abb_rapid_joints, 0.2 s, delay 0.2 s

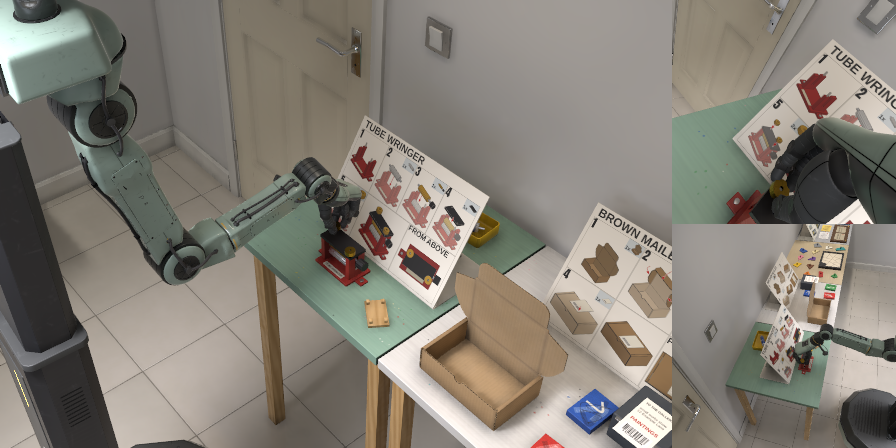R joints -1 8 94 12 -67 -19, 625 63 103, -1 0 -100, 95 32 -1, 13, tips 14 38 148, 31 71 150, 7 71 149, -13 50 69. Torso joints 784. Base. Camera -308 -1191 1479, 45 60 -66, 80 -60 0
MoveAbsJ [-0.6,8.1,93.6,11.9,-66.9,-19.4], vmax, fine, tool0;
g_MoveTo 13.2;
Set_thumb [13.9,38.3,148.0];
Set_index [31.5,70.7,150.2];
Set_middle [6.9,70.5,149.0];
Set_ring [-13.2,49.7,68.5];
Set_torso [783.7];
Set_base [0.0,0.0,0.0];

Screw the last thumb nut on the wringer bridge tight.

MoveAbsJ [-8.1,6.6,95.4,-10.1,-66.4,16.7], vmax, fine, tool0;
g_MoveTo 0.2;
Set_thumb [27.9,73.2,134.0];
Set_index [27.3,51.7,142.3];
Set_middle [7.0,57.1,142.7];
Set_ring [-13.7,51.1,67.6];
Set_base [-0.1,0.0,0.0];
